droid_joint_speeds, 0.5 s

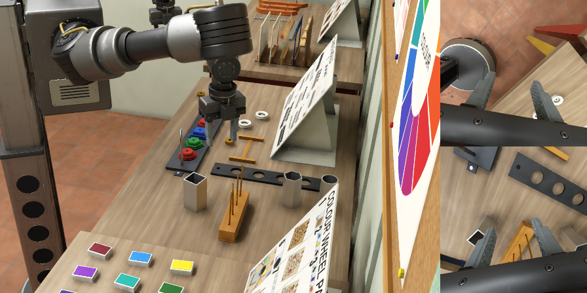R joints 118 44 -121 135 -69 7 -102, 396 -290 161, 0 0 -100, 99 15 0, 56. L joints 125 62 -122 134 -79 11 69, 380 388 183, 1 0 -100, 100 0 1, 56. Torso joints 738. Base. Camera 64 -1429 860, 24 82 -52, 96 -27 2

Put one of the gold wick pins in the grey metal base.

[0.03, 0.35, -0.09, -0.34, -0.15, 0.05, -0.70, 0.49, 0.00, 0.00, 0.00, 0.00, 0.00, 0.00, 0.00, 0.49, 0.000, 0.000, 0.000, 0.000]
